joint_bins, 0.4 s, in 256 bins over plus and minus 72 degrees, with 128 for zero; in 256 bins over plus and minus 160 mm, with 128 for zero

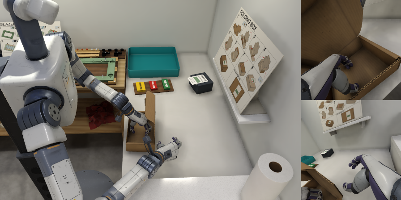R joints 21 50 -53 105 51 -11 57, 515 -101 930, 8 82 -57, 99 0 14, 55, tips 15 12 125, 23 82 126, 6 82 125, -10 40 66, -21 39 59. L joints 6 29 -48 115 3 -64 40, 404 66 817, -1 -7 -100, -95 31 -1, 56, tips 15 -11 124, 24 -82 125, 6 -80 125, -10 -40 66, -21 -39 59. Torso joints 796. Base. Camera 328 -779 1854, 11 72 -68, 99 -15 1

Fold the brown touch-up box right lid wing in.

115 127 138 136 118 125 131 145 128 128 128 128 128 128 128 128 128 128 128 128 128 128 128 129 128 128 127 128 127 128 145 128 127 128 128 128 128 129 127 128 128 128 128 128 128 128 128 128 128 128
